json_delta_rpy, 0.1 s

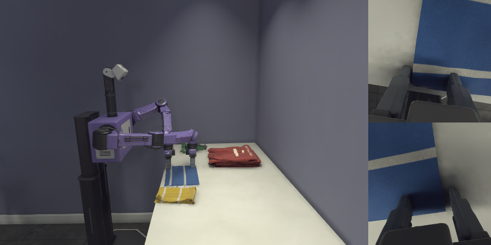R 539 120 814, 0 -4 -100, -7 100 -4, 52. L 375 104 814, 0 -4 -100, 6 -100 4, 51. Base. Camera 559 -1463 1456, -4 98 -21, 100 4 -3

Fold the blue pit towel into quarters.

{"right": {"position": {"x": -0.2, "y": -1.0, "z": -1.3}, "rotation": {"roll": 0.5, "pitch": -0.1, "yaw": 0.0}, "grip": 0.47}, "left": {"position": {"x": 0.0, "y": -0.1, "z": 0.0}, "rotation": {"roll": 0.5, "pitch": -0.1, "yaw": 0.0}, "grip": 0.47}}
